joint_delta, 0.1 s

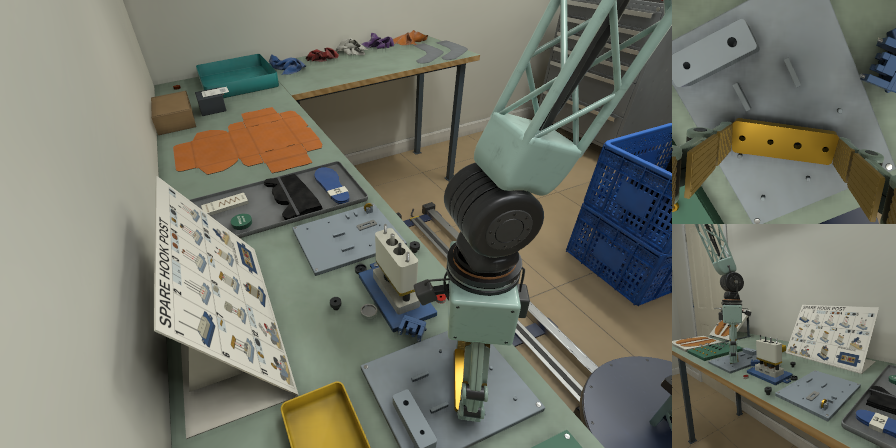R joints 9 44 114 3 24 21, 709 -105 27, -3 3 -100, -55 -84 0, 113. Torso joints 152. Base. Camera 998 182 647, -23 -76 -61, -93 35 -8

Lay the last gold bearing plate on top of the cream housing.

R500494501499504502492 B500500500
